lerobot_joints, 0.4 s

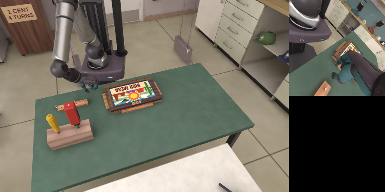R joints 37 16 30 108 20 84 -137, 359 15 916, -1 1 -100, -56 83 1, 12, tips 15 27 124, 15 65 125, 6 43 74, -10 41 66, -21 39 59. Torso joints 556. Base. Camera 1136 291 1675, -69 1 -73, 2 100 0
{"j1.pos": 37.1, "j2.pos": 16.4, "j3.pos": 30.5, "j4.pos": 108.1, "j5.pos": 19.8, "j6.pos": 83.8, "j7.pos": -137.0, "grip.pos": 12, "thumb_x.pos": 15.2, "thumb_y.pos": 27.2, "thumb_z.pos": 124.2, "index_x.pos": 15.2, "index_y.pos": 64.8, "index_z.pos": 125.3, "middle_x.pos": 6.2, "middle_y.pos": 43.3, "middle_z.pos": 74.4, "ring_x.pos": -9.8, "ring_y.pos": 40.5, "ring_z.pos": 65.6, "little_x.pos": -21.4, "little_y.pos": 39.1, "little_z.pos": 59.3, "t1.pos": 556.3, "forward.pos": 0.0, "left.pos": 0.0, "turn_left.pos": 0.0}

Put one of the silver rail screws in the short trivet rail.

{"j1.pos": 45.6, "j2.pos": 18.8, "j3.pos": 21.2, "j4.pos": 104.7, "j5.pos": 26.9, "j6.pos": 76.6, "j7.pos": -126.6, "grip.pos": 0, "thumb_x.pos": 15.5, "thumb_y.pos": 33.3, "thumb_z.pos": 122.9, "index_x.pos": 16.1, "index_y.pos": 58.7, "index_z.pos": 124.0, "middle_x.pos": 6.2, "middle_y.pos": 43.9, "middle_z.pos": 73.1, "ring_x.pos": -9.8, "ring_y.pos": 40.5, "ring_z.pos": 65.1, "little_x.pos": -20.7, "little_y.pos": 39.2, "little_z.pos": 58.9, "t1.pos": 556.3, "forward.pos": 0.0, "left.pos": 0.2, "turn_left.pos": 0.0}
